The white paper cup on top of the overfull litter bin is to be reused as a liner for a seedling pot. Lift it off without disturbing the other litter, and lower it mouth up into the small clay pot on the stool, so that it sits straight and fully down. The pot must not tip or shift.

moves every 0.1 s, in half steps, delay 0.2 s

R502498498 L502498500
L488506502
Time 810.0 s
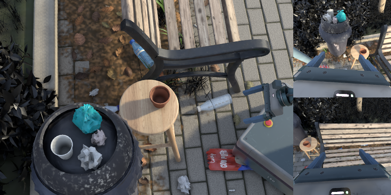C565 R606857606426567507496486599110e710855548 L586874408419558498510517598110e684830336

L465516510498502502500
L434528517
L403536524497504505500
L378536525495504505500
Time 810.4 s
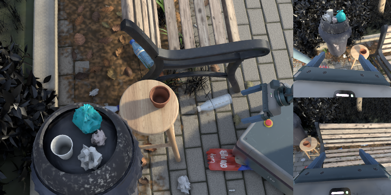C565 R606857606426567506496486599110e710855548 L582876409418558498511518598110e679833337

L362532524495502505500
R502496500 L356520521495500507500
L353510517495498507500
L352496511493496507500
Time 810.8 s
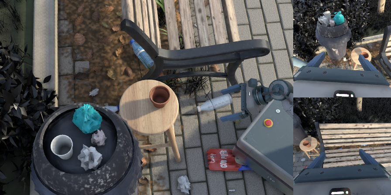C565 R606857606426567506496486599110e710855548 L562881413417556498512521597110e659842340

L351486507493494507500
L350476502495494509500
L350468500495492509500
L353458493497490509500
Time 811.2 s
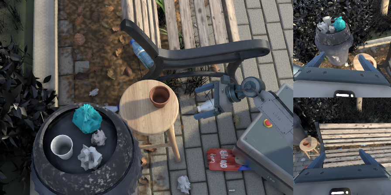C565 R606857606426567507496486599110e710855548 L538881415415552494508524597110e639846345

L356448488497488509500
L361440482497488509500
L365432479497488509500
L370426474499486508500
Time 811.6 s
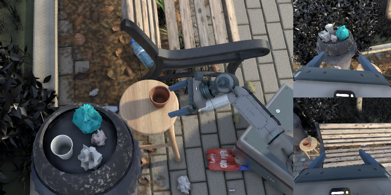C565 R606857606426567507496486599110e710855548 L515874414413548489502526596110e620845350

L374420470501486508500
R502498500 L377414465501484508500
L382408460501484508500
L388402457504484510500
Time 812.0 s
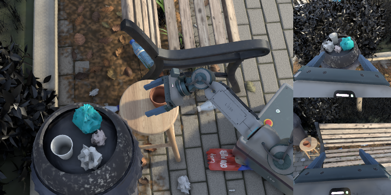C565 R606857606426567507496486599110e710855548 L492861409412544481492526596110e605840354

L393398452504482510500
L400394447506482509500
L406392442505482507500
L411388439507482507500
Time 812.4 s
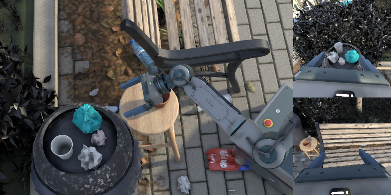C565 R606857606426567507496486599110e710855548 L476848402412541475483524596110e592833356

L417386434507482507500
L424384431509480507500
L429382426509480509500
L439384425511480508500
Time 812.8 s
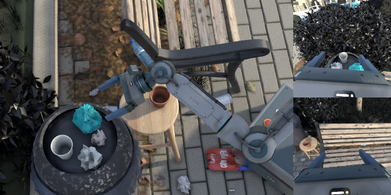C565 R606857606426567507496486599110e710855548 L462831392414539468473519594110e582824358

L448392427511482506500
L461404433511484504500
L471422444509488505500
L484444460507492503500
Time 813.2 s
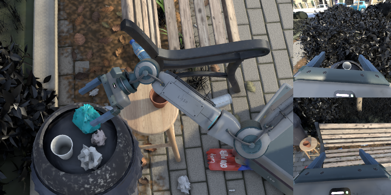C565 R606857606426567507496486599110e710855548 L452815381416539461463513592110e575815358

L492466477503494504500
hold
hold
hold
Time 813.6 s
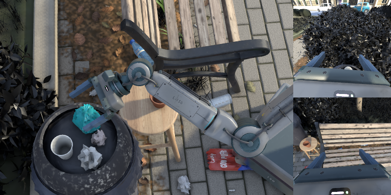C565 R606857606426567507496486599110e710855548 L450808376417539459459510591110e573812358

hold
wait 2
L508494499
L508492501
hold
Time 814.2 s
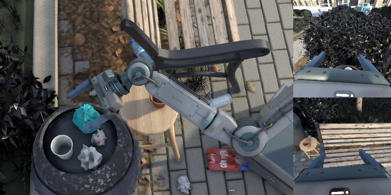C565 R606857606426567507496486599110e710855548 L450808376417538459459510591110e573812358

hold
hold
L502476500502502498500
L500454502505502495500
L494422503510504488500
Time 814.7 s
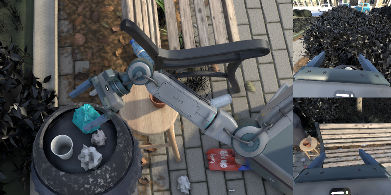C565 R606857606426567507496486599110e710855548 L450808376417538459459510591110e573811358

L487404506516506483500
L461416510519508479500
L435446514523510476500
L419492511521510478500
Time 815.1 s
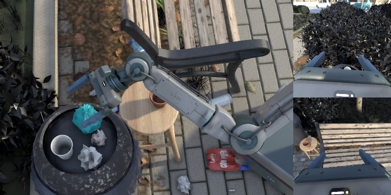C565 R606857606426567507496486599110e710855548 L448797376419546463462507592110e567806362

L418524505518510483500
L431540497510506488500
L448538492
L470524493502502498500
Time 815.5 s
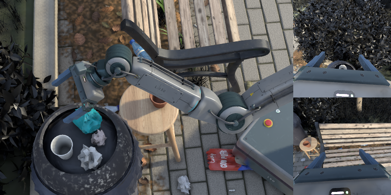C565 R605857606426567506496486599110e710855548 L436795378424559473467501594110e558801378

hold
hold
hold
hold
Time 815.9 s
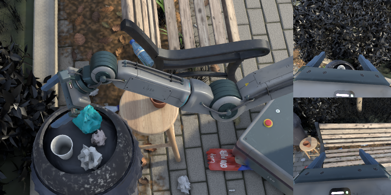C565 R606857606426567507496486599110e711855548 L430800376425560475468500595110e556799382

hold
hold
hold
hold
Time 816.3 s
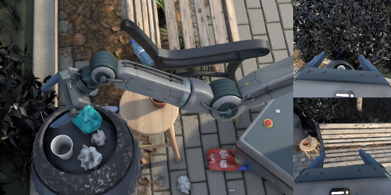C565 R606857606426567507496486599110e711855548 L430800377424560475468500595110e556799382

L506496497
hold
hold
hold
hold
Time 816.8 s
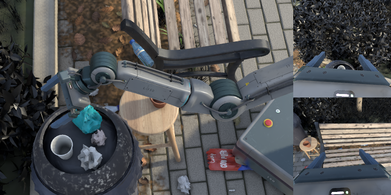C565 R606857606426567507496486599110e710855548 L430800376424560474468500595110e556799381

R504500499
R504504499e496506501 L504502499e497506507
R504514499e496516501 L504510499e497514507
R502524500e496526501 L504522499e497526507
R502536500e496538501 L504534501e497536507
R502546502e496546501 L504544501e497546507
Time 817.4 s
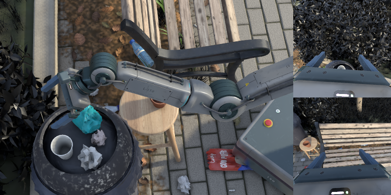C565 R606858605426567506496486599110e711857548 L430801376424560474468500595110e556801381

R502556502e498554500 L504554501e499554506
R504564501e498558498 L504562501e501560504
R504564499e498558498 L504562501e499560504
R504562499e497558496 L504560499e499560504
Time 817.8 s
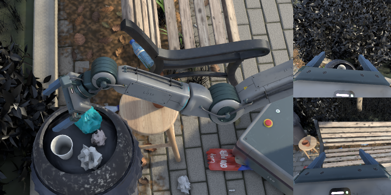C565 R606866606426567507496486599110e711865548 L430809376425560474468500595110e557809381

R502558500e496558499 L504556499e499558506
R502556500e496558501 L504556499e499558506
R502556500e496558501 L504554499e497558507
R502556502e496558501 L504554501e499558506
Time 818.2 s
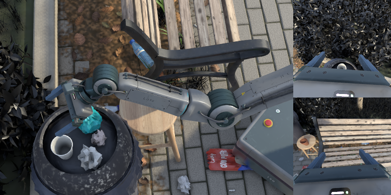C565 R606876606426567506496486599110e711874548 L430819376424560474468500595110e557818381

R502554502e496558501 L504552501e497556507
R504556501e496558501 L504554501e499558506
R504554499e496558501 L504552499e497556507
R504558499e498558500 L504556499e499558504
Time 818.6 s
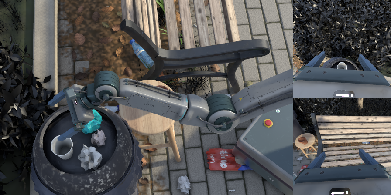C565 R606885606426567507496486599110e711884548 L430828376424560474468500595110e557827381

R502556500e496558501 L504554499e499556504
R502554500e496556501 L504552499e499556504
R502556500e496556501 L504552499e499556504
R502554500e496556501 L504552501e497556507
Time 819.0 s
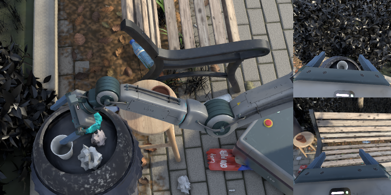C565 R606896606426567506496486599110e711893548 L430839376424560474468500595110e557837381

R502554500e496556501 L504552501e497556507
R502554500e496556501 L504552501e497556507
R502552502e496556501 L504550499e497556507
R504554501e498558500 L504552499e497556505
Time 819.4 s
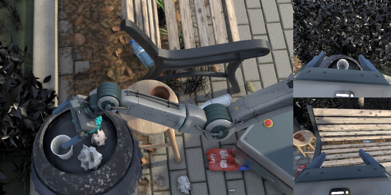C565 R606903605426567506496486599110e711902548 L430847376424560474468500595110e557845381

R504554501e498558500 L504552499e497556505
R504558499e498558500 L504556499e499558504
R502556500e496558499 L504554501e499558504
R502558500e496558499 L504556501e499558504
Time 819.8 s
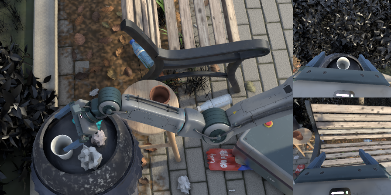C565 R606912606426567507496486599110e711911548 L430855376424560474468500595110e557854381

R502554500e496556501 L504554501e499556506
R502554500e496556501 L504552499e497554507
R502554500e496556501 L504550499e497554507
R502554500e496556501 L504552499e497556507
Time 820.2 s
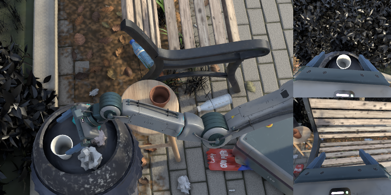C565 R606921606426567507496486599110e711920548 L430865376424560474468500595110e557863381

R502550500e496556503 L504548499e497554507
R502544502e495554505 L504542499e495552507
R502534502e495546505 L504532499e495542507
R504524501e496534503 L504522501e497530507
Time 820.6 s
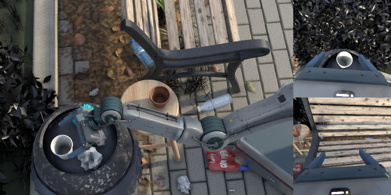C565 R606930605426567506496486599110e710928548 L430873376425560474468500595110e557872381

R504514499
hold
L504500499
R502500500
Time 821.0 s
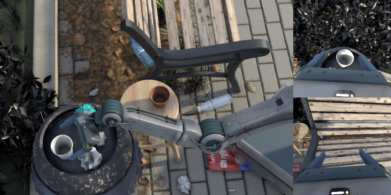C565 R606934606426567507496486599110e710933548 L430877376424560474468500595110e556876382

hold
hold
hold
L496504503500500500460
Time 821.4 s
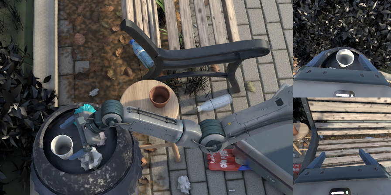C565 R606934606426567507496486599110e710933548 L430877376424560474468500595110e556876382

L491512506500500500460
L483520509500500500460
L481524509
L481524507500498502500
L481524507500498502460
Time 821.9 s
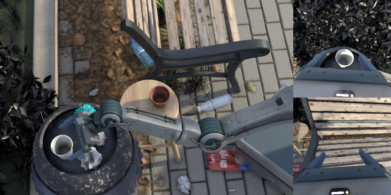C565 R606934606426567507496486599110e710933548 L428880377425561475468500595109e555875385

L485524506502498502460
L486520504500500500471
L490518502500500500500
L492518499
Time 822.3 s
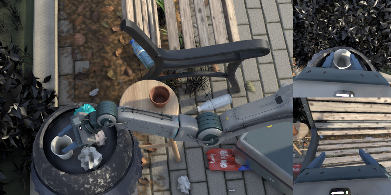C565 R606934606426567507496486599110e710933548 L425884378425560474467500595032e554874388

L491520497
L491524497
L496522499
L500516500500500500518
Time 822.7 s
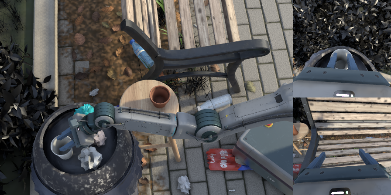C565 R606934606426567507496486599110e710933548 L423888378425560474467500595032e553873390

L502506500
hold
hold
L504494499
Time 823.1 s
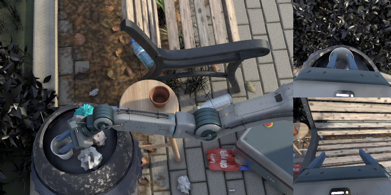C565 R606934606426567507496486599110e710933548 L422891378425561474467500595032e553873391

hold
hold
hold
hold
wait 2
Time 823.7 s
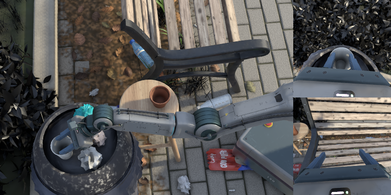C565 R606934606426567507496486599110e710933548 L422891378425561474467500595044e553873391

hold
L502496502
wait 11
L504480501
L504462501
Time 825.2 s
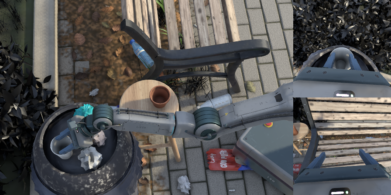C565 R606934606426567507496486599110e710933548 L422891378425561474467500595044e553873391

L504438499
L506418499
L506400499
L506388501
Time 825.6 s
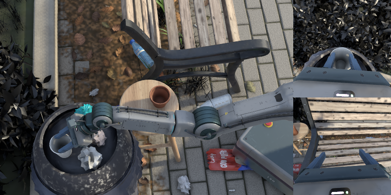C565 R606934606426567507496486599110e710933548 L422884378425561474467500595044e552870392

L509386505
L514394510
L521414517500500502500
L527434520
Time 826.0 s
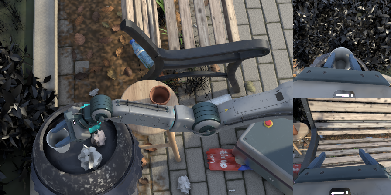C565 R606934606426567507496486599110e710933548 L423867378425561474467500595044e550863393

L523460517
L516478510
hold
hold
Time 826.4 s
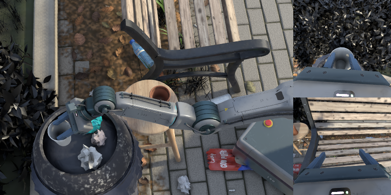C565 R606934606426567507496486599110e710933548 L426860381424560474467500595044e550863393

hold
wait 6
L524496512500502500500
L549494527500504500500
L580494546500506500500
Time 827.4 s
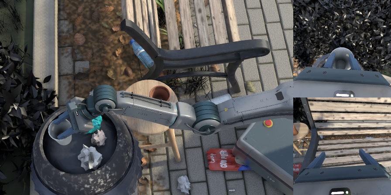C565 R606934606426567507496486599110e710933548 L426859381424560474468500595044e550864393

L605494560500508500500
L621496572500510500500
L630498577500512500500
L632498580500514500500
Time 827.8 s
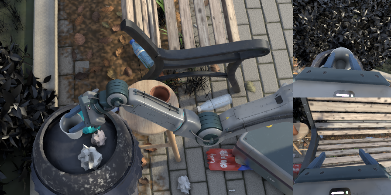C565 R606934606426567506496486599110e710933548 L440859389423560477471500596044e556876384

L634498580500516498500
L634500580500516498500
L634502580500518498500
L632506580500518498500
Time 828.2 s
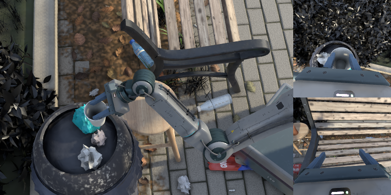C565 R606934606426567506496486599110e710933548 L460859401422559483478500598044e562883372

L632512580502518498500
L632516580502518498500
L632522578502520498500
L632528578500520500500
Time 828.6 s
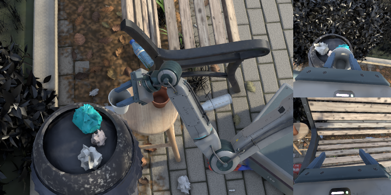C565 R606934606426567506496486599110e710933548 L482862416420560491489500599044e567885364

L630536577500520500500
L628544577500520500500
L625550575502520498500
L621560574502520498500
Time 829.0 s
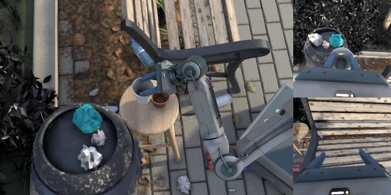C565 R606934606426567507496486599110e710933548 L500867426420559498498500600044e571888360

L619566570500520498500
L614576567500520500500
L607584564500520500500
L601594559500520500500
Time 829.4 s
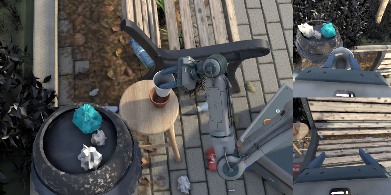C565 R606934606426567507496486599110e710933548 L518877437420560507509500600044e577900365

L594602556500518498500
L587610551500518498500
L580618546500518498500
L571624541500516500500
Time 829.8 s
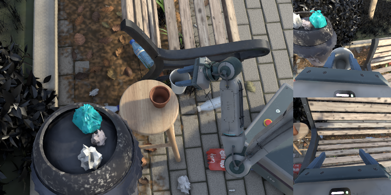C565 R606934606426567506496486599110e710933548 L533893446422560515519501598044e592920373

L564628534500516500500
L555634530500514500500
L548638525500514500500
L542642522502512500500
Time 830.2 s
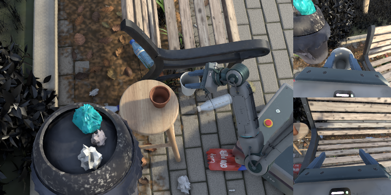C565 R606934606426567506496486599110e710933548 L543913453423560522528501596044e617935377

L535644519502512500500
L529644514500510500500
L522644511
L517638507500504500500
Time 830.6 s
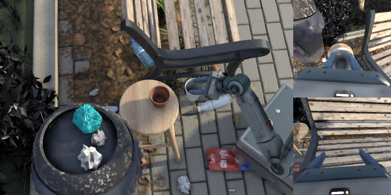C565 R606934606426567506496486599110e710933548 L548935456425560527534500594044e640940377

L513626504
L511606502
L508582501
L506552499
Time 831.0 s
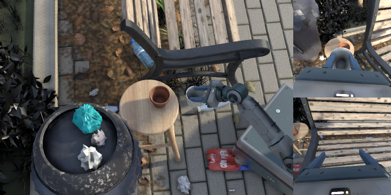C565 R606934606426567506496486599110e710933548 L550956457425560528535500594044e653941378

L504526499
hold
hold
hold
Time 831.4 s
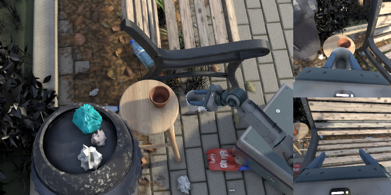C565 R606934606426567506496486599110e710933548 L551963457425560528535500594044e656941378

hold
hold
hold
L498498498
L496498499
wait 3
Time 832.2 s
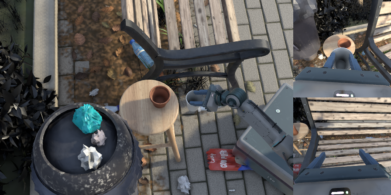C565 R606934606426567506496486599110e710933548 L550963457425560528535500594044e655941378

hold
L479498509
L453498524
L423498539
L401498550
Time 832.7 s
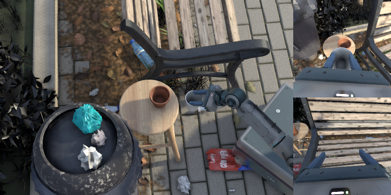C565 R606934606426567506496486599110e710933548 L549963458425560528535500594044e652942380

L387498556
L382498559
L382506559
L387518556
